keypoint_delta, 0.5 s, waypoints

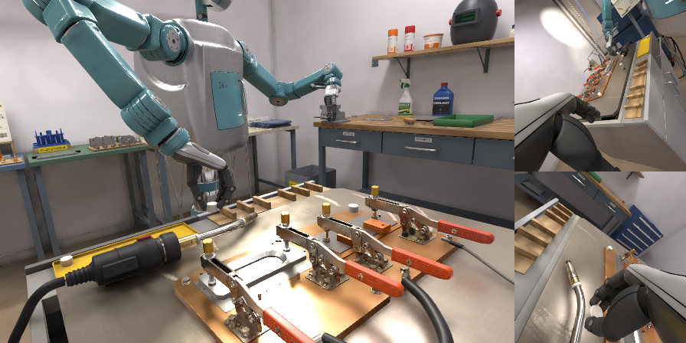R -112 222 639, 0 100 0, 97 0 26, 16, tips 16 31 124, 24 61 126, 6 64 125. L 286 115 1279, -3 98 -17, 16 18 97, 96, tips 15 12 123, 21 -106 124, 4 -106 125. Base. Camera 1119, -1 24 97, 100 6 0

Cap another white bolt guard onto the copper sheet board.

R574505483515501509488500491t501511497i499495498m501494498 L500500500500500500500499500
